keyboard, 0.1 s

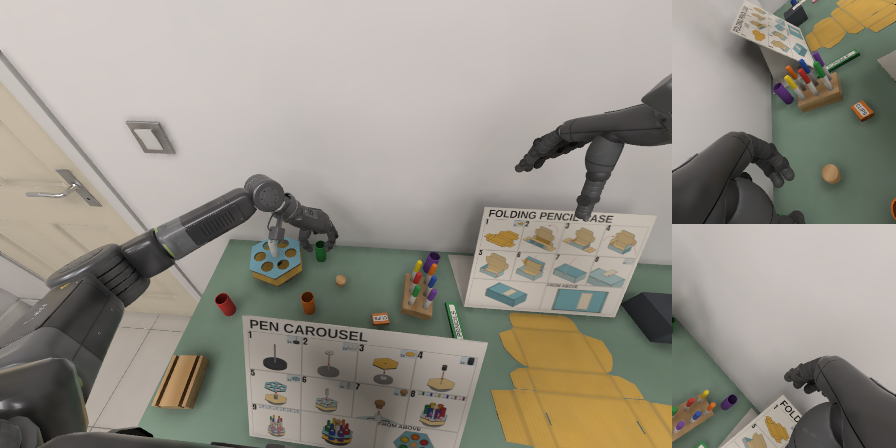R 335 231 305, 0 100 0, -17 0 98, 96, tips 15 -12 123, 21 106 124, 4 106 125, -13 107 122, -28 104 102. L -49 522 416, 0 100 1, -98 0 -20, 31, tips 15 -24 125, 24 -69 125, 7 -70 125, -10 -40 66, -22 -40 59. Base. Head 5 46. Camera 690, 0 72 69, 100 0 0

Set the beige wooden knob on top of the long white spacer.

L> d17 f19 s5 q4
